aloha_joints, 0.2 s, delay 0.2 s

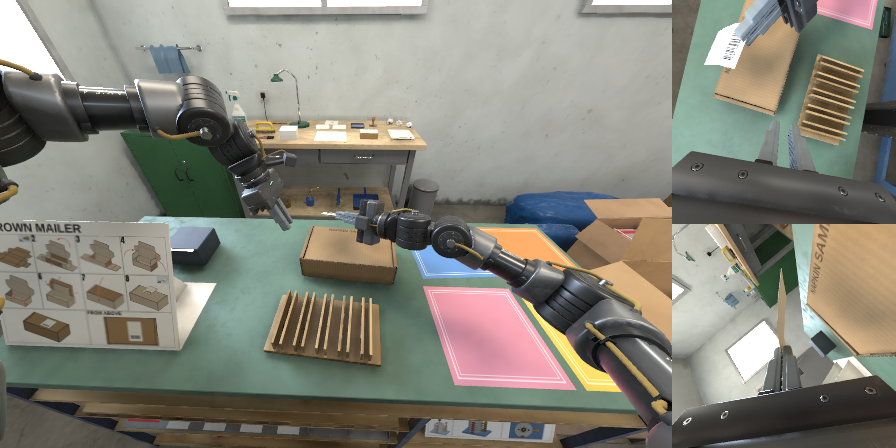R joints 67 25 -69 96 -21 -14 7, 653 48 184, 50 83 -22, -46 4 -89, 0. L joints 124 32 -120 97 -52 35 -103, 559 176 222, 2 -38 -93, -100 -6 1, 14. Torso joints 712. Base. Head 6 38. Camera 137 8 561, 78 8 -62, 10 -99 0
[2.165, 0.563, -2.087, 1.696, -0.912, 0.606, -1.801, 0.13, 1.162, 0.435, -1.210, 1.672, -0.372, -0.244, 0.116, 0.00, 0.712, 0.000, 0.000, 0.000, 0.104, 0.664]

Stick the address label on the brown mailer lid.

[2.033, 0.313, -2.141, 1.258, -0.858, 0.746, -1.965, 0.13, 1.142, 0.605, -1.168, 1.763, -0.441, -0.077, 0.169, 0.00, 0.712, 0.000, 0.000, 0.000, 0.105, 0.664]
